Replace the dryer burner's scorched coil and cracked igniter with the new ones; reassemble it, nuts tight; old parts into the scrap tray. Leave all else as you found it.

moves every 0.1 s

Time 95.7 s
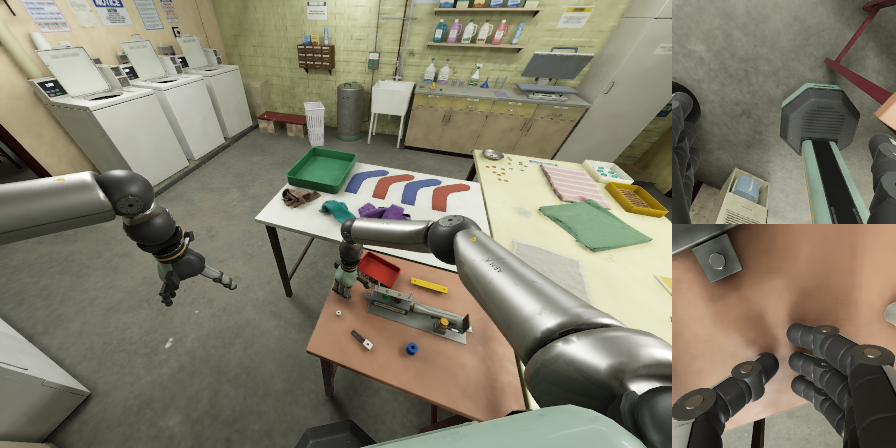C544 R511696363496600495442494419007t500487645i523511647m500511646r477512646e561584324 L413634325500600499599500517126t500576645i523426647m500426647r477426647e373538269

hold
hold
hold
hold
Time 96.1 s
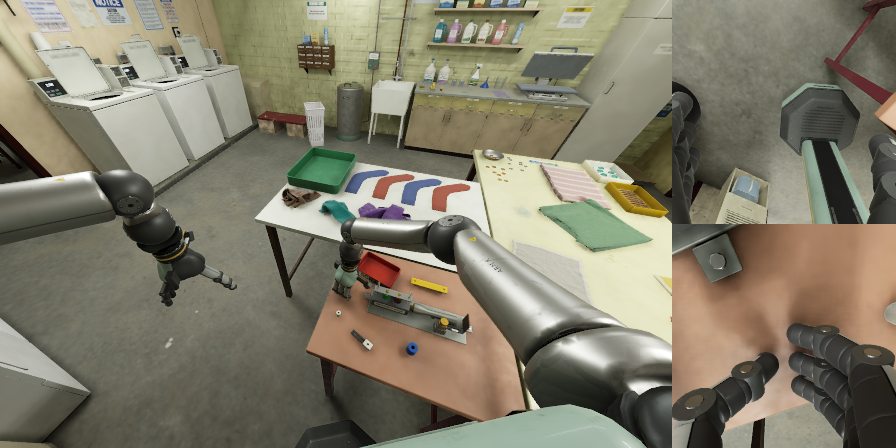C544 R511696363496600495442494419007t500487645i523511647m500511646r477512646e561584324 L413634325500600499599500517126t500576645i523426647m500426647r477426647e373538269

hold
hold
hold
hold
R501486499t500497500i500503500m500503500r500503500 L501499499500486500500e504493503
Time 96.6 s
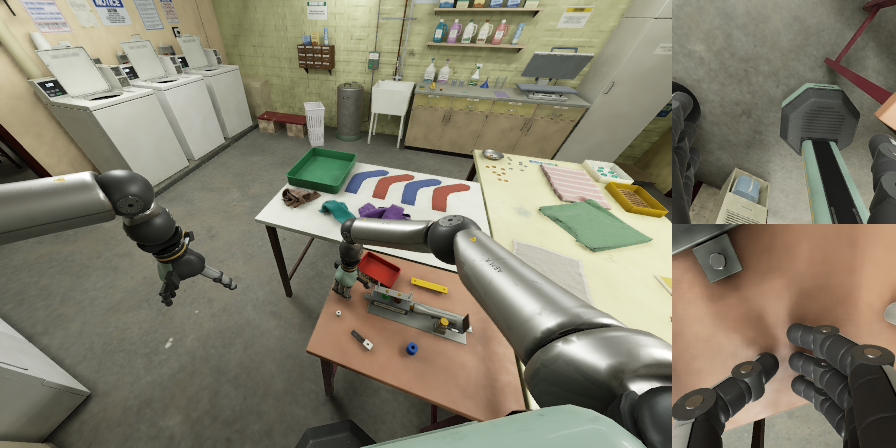C544 R511696363496600495442494419007t500487645i523511647m500511646r477512646e561584324 L413634325500600499599500517126t500576645i523426647m500426647r477426647e373538269

R501472499t500494500i500507500m500507500r500506500 L501499499500471500500
R502462499t500491500i500510500m500510500r500509500 L502498499500465500500
R502459498t500491500i500509500m500509500r500509500 L501499498500465500500
R501455499 L501499499500465500500e500502501
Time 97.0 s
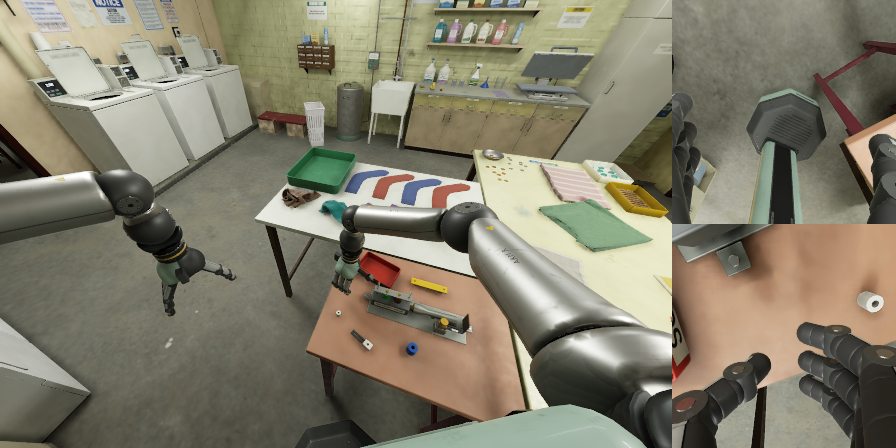C544 R511682363496600496442494419023t500479645i523520647m500520646r477520646e567576326 L413634325500600499580500560126t500576645i523426647m500426647r477426647e373538269

R502456499 L501499499500465500500
R508458499e511474503 L501499499500465500500
R517461500500499500500e514469502 L501499499500465500500e503494502
R531470501500496500500e522473500 L501499498501466500500
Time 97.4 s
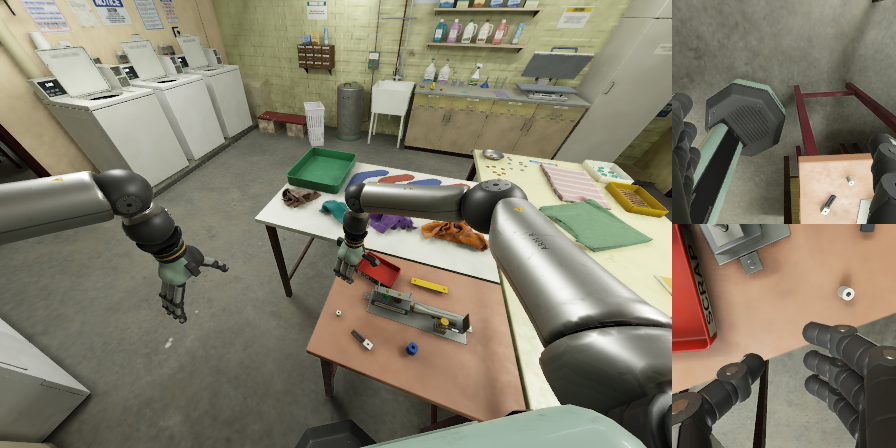C544 R515664363496600496442495419029t500476645i523523647m500523646r477523646e574564328 L414634325501600499539500592126t500576645i523426647m500426647r477426647e373537269

R543481502499494500500 L502498499501466500500
R550489502499493500500 L502499498500465500500
R550494502500493500500 L501499499500465500500
R542497502500495500500 L501499499500465500500e502502503
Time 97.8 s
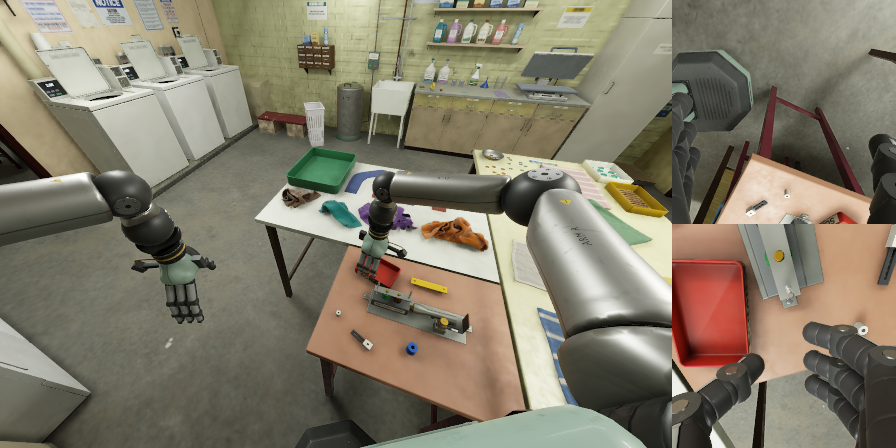C544 R534658365497600495451494413029t500476645i523523647m500523646r477523646e589559324 L413634325501600501488499599126t500576645i523426647m500426647r477426647e372539269

R531498501500496500500 L500500499500468500500e504496504
R516498500 L500500499500480500500
L500499499
hold
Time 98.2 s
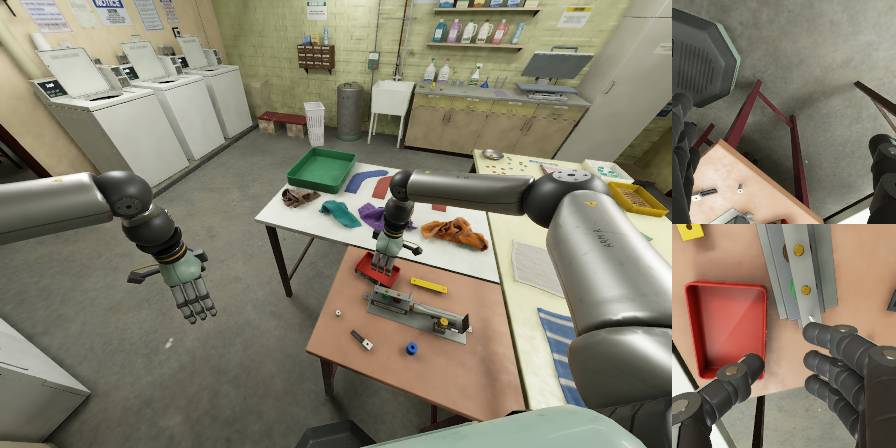C544 R542658365497600495454494412029t500476645i523523647m500523646r477523646e594558322 L413634325500600501458500591126t500576645i523426647m500426647r477426647e372538269

hold
hold
hold
L502498498
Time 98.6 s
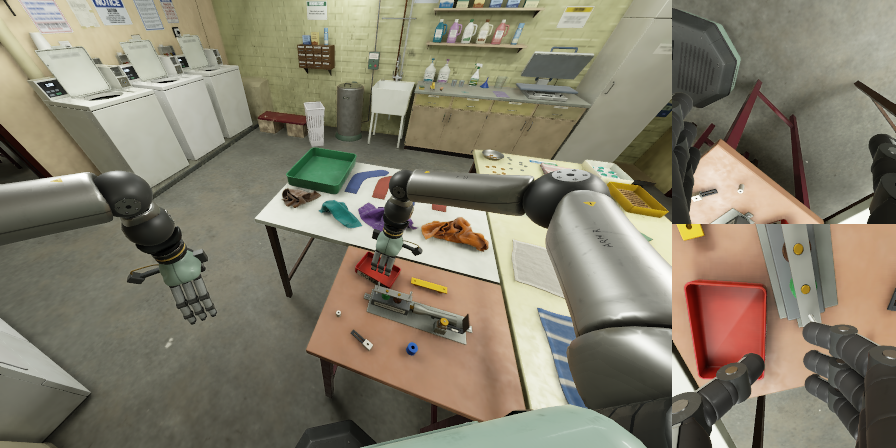C544 R542658365497600495454494412029t500476645i523523647m500523646r477523646e594558322 L413634325500600501458500591126t500576645i523426647m500426647r477426647e372538269

hold
L501498498
L500499498
hold
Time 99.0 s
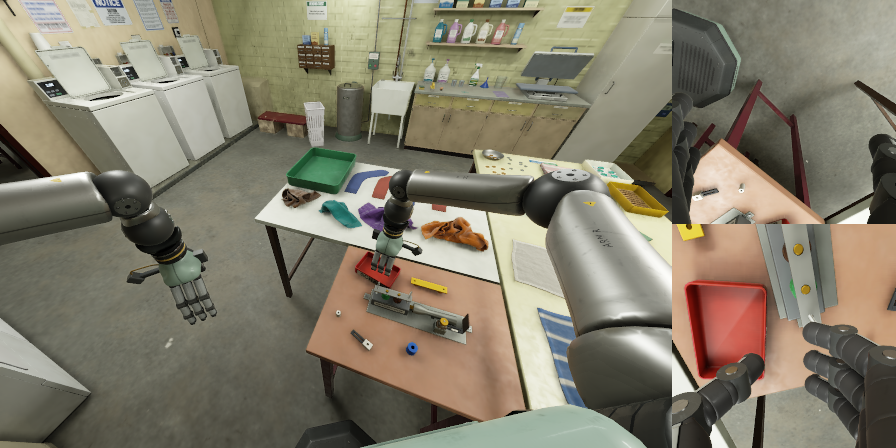C544 R542657365497600495454494412029t500476645i523523647m500523646r477523646e594558322 L414634325500600501458500591126t500576645i523426647m500426647r477426647e372537269

hold
R501485498500514500500e501489500
R503472496500530500500e506475497
R505468492500541499500e511475494
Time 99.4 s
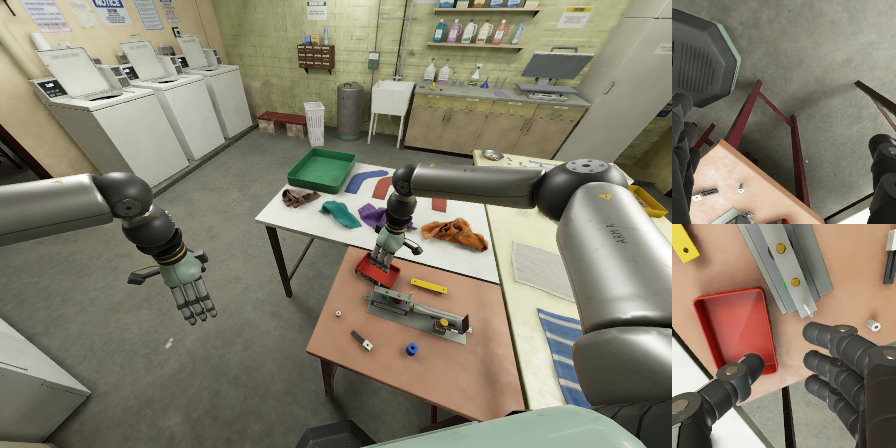C544 R543651364496600496431495428029t500476645i523523647m500523646r477523646e596553321 L414634325500600500459500591126t500576645i523426647m500426647r477426647e372538269

R509472486500547499500e514479491
R511474483501551498500e517483489
R512478481500551498500e516485489
R513481479500552498500e514485489
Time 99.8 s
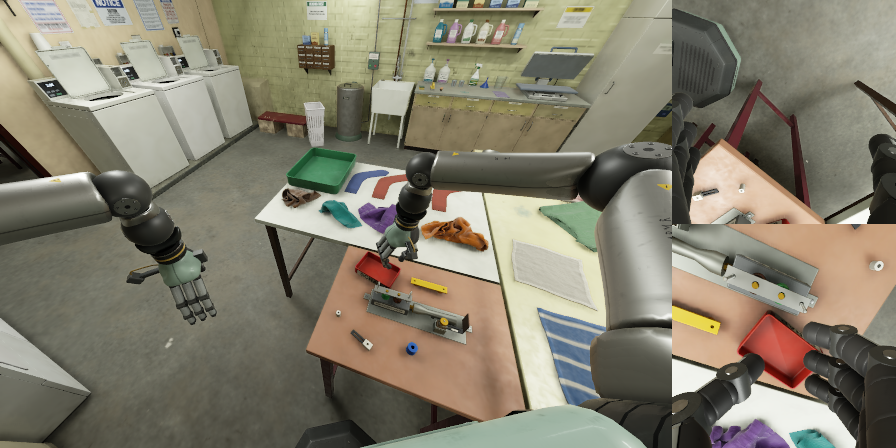C544 R547640358497600500400497495029t500476645i523523647m500523646r477523646e604544316 L414633325500600501458500591126t500576645i523426647m500426647r477426647e372537269

R512481480499550498500e511484490
R511482481499546498500e508483491
R510484483499541498500e506486492
R506491490499525499500e503493496
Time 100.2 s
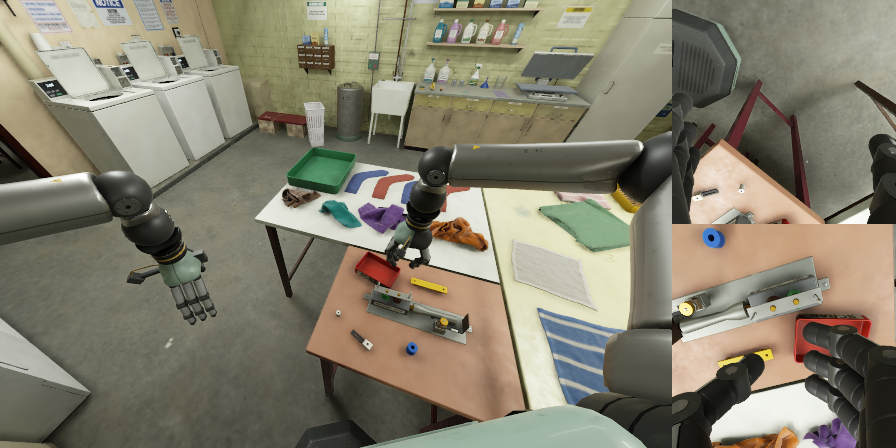C544 R552633351500600501417500555029t500476645i523523647m500523646r477523646e609537311 L414634325500600500459500591126t500576645i523426647m500426647r477426647e372537269

hold
R501499499
hold
hold
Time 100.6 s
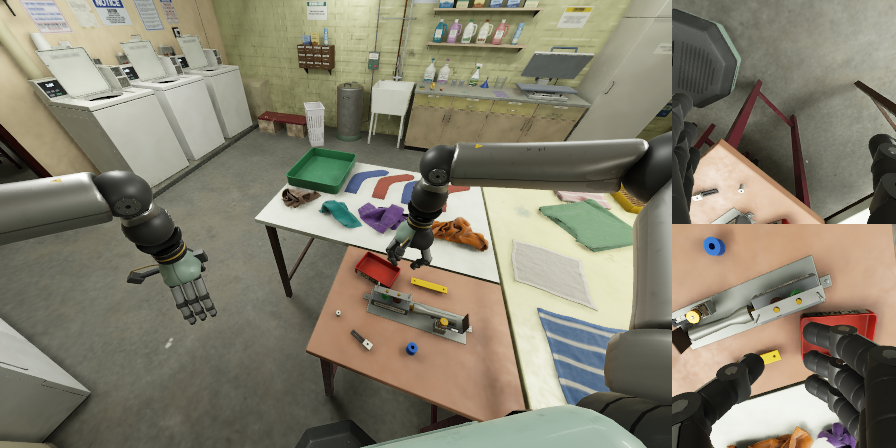C544 R552633350500600500418500558029t500476645i523523647m500523646r477523646e610537311 L414634325500600500459500591126t500576645i523426647m500426647r477426647e372537269

hold
B500501500
B502503499
B504507497
B506511496
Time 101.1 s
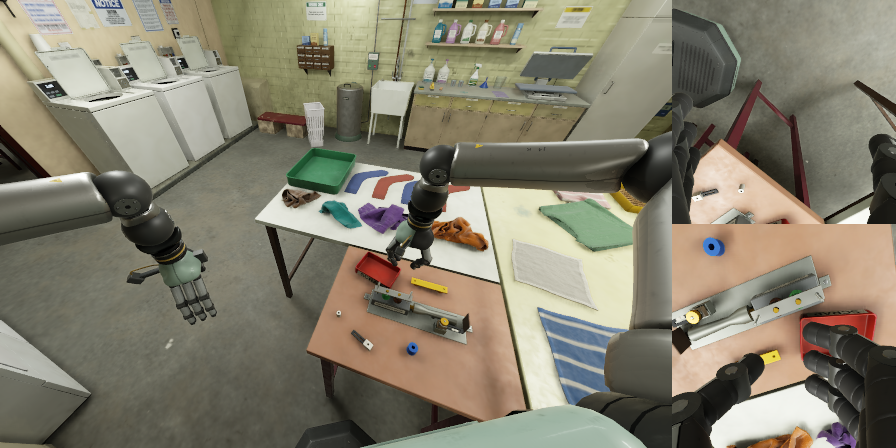C544 R552633351500600500418500558029t500476645i523523647m500523646r477523646e609537311 L413633325500600501458499591126t500576645i523426647m500426647r477426647e371537269

B507514495
B509518494
R498499498 B511521492
B513525490
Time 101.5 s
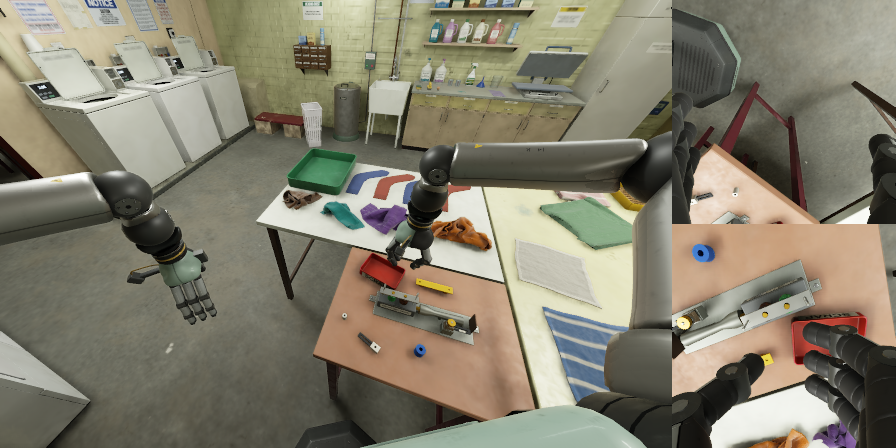C544 R552633350500600500418500558029t500476645i523523647m500523646r477523646e609537311 L413634325500600501459500591126t500576645i523426647m500426647r477426647e372537269

B514528490
B516531489
B519535487
B520537486
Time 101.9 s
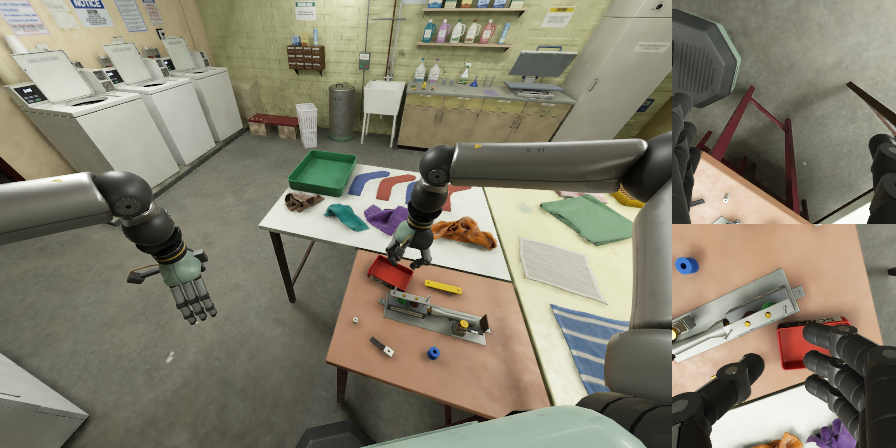C544 R552633351500600500418500558029t500476645i523523647m500523646r477523646e609537311 L413633325500600501458499591126t500576645i523426647m500426647r477426647e372538269

B521540485
B523544484
B525547483
B526548482
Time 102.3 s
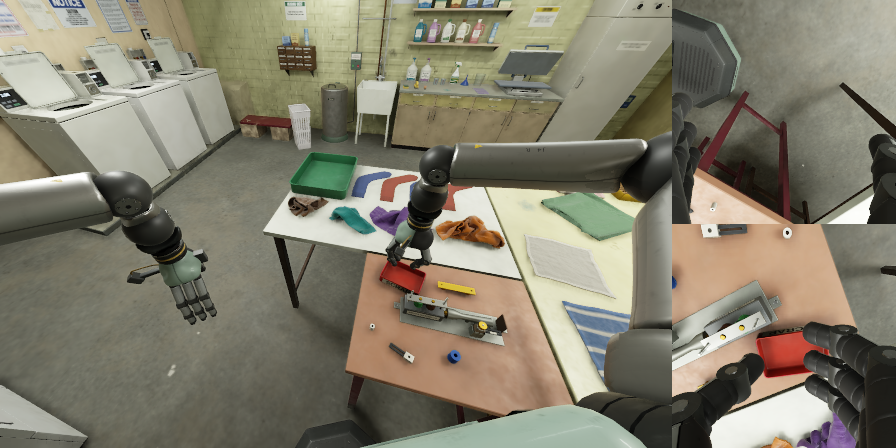C544 R552633350500600500418500558029t500476645i523523647m500523646r477523646e609537311 L413634325500600501459500591126t500576645i523426647m500426647r477426647e372537269

B527550481
B528552480
B529555479
B531558478
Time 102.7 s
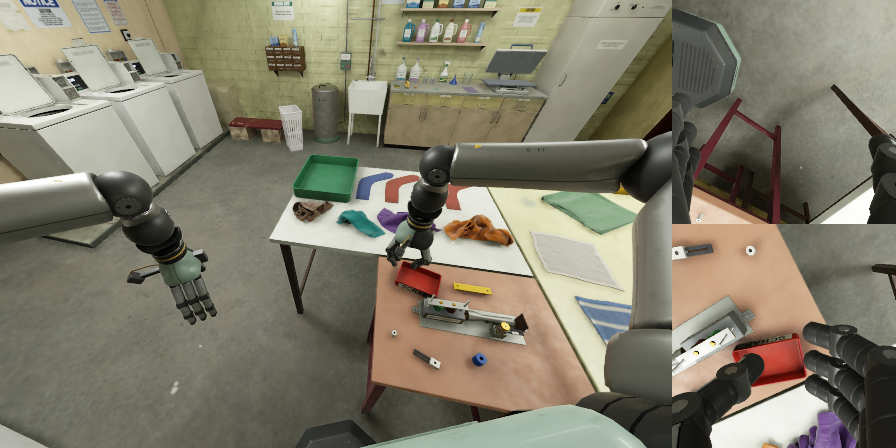C544 R552633350500600500418500558029t500476645i523523647m500523646r477523646e609537311 L413634325500600501459500591126t500576645i523426647m500426647r477426647e372537269

B532560478
B533561478
B534563477
B534563476
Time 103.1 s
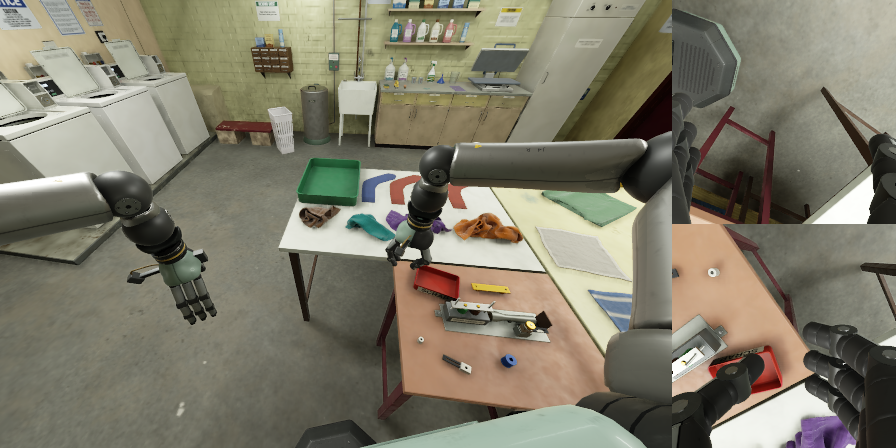C544 R552633351500600500418500558029t500476645i523523647m500523646r477523646e609537311 L413634325500600501458500591126t500576645i523426647m500426647r477426647e372538269

B534564476
B535565475
B535565475
B536566475
